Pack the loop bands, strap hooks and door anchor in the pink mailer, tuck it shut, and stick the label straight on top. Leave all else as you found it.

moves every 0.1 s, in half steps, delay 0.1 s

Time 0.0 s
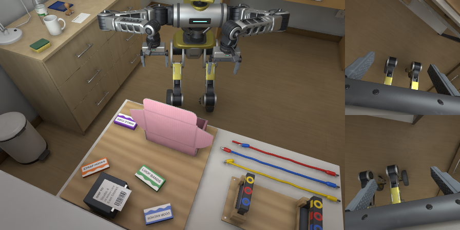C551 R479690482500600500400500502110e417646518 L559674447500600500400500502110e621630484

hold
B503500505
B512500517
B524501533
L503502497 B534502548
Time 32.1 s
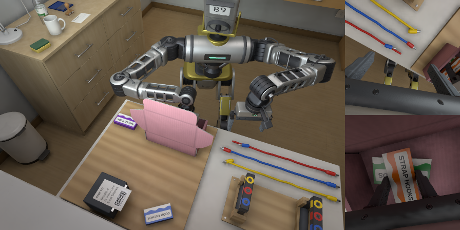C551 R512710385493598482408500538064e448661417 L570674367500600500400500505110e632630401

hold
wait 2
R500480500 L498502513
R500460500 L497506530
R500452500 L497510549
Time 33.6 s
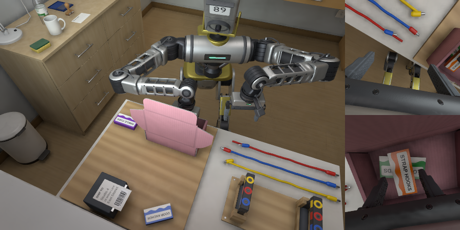C551 R512700385493598482408500538064e448657417 L569676381500600500400500505110e637630403

R500476500e500470500 L500474500e501468502
R500460500e500458500 L500458500e501456502
R500450500e500452500 L500452500e498454501
R500446500e502450499 L500448500e498452501
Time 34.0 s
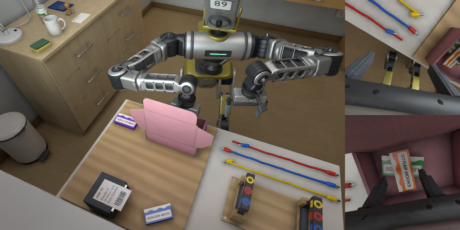C551 R512694385493598483408500538064e448651417 L569670381500600500400500505110e637625403

R500448500e502452499 L500448500e498452501
R500454500e500456500 L500454500e500456500
R500462500e500460500 L500462500e500460500
R500472500e500466500 L500472500e502466499
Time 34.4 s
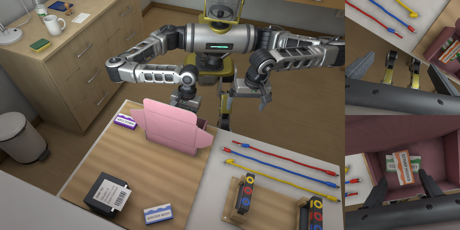C551 R512683385493598482408500538064e448641417 L569659381500600500400500505110e637614403

Re500480500 Le502478499
hold
hold
hold
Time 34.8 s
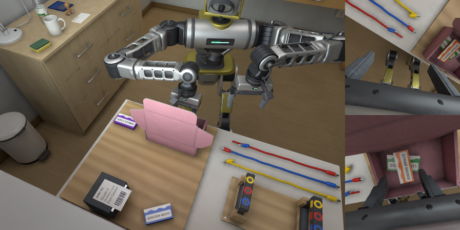C551 R512680385493598483408500538064e448636417 L569657381500600500400500505110e637610403

hold
hold
B500500494
B500500485
B500500473
